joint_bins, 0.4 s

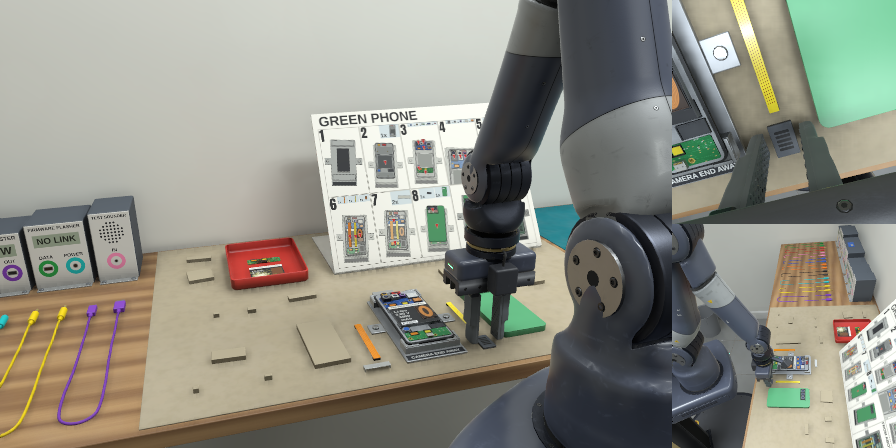R joints 26 27 128 0 25 2, 288 -112 18, 0 0 -100, -46 -89 0, 28. Torso joints 469. Base. Camera -87 488 427, 71 -62 -34, -67 -74 -3

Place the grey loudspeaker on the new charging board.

128 131 128 128 125 128 65 128 128 128 128
